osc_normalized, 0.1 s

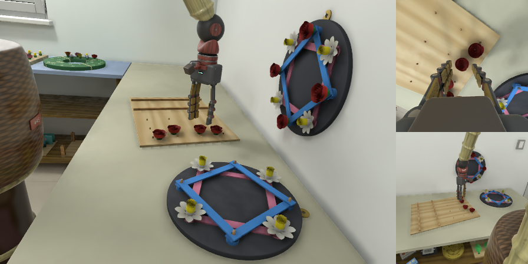R 673 111 855, 0 -1 -100, 67 -75 1, 55. Base. Camera 513 -656 1161, 18 89 -42, 98 -15 10

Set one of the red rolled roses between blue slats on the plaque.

[0.006, -0.002, -0.034, 0.000, 0.000, 0.000, 0.17, 0.000, 0.000, 0.000]
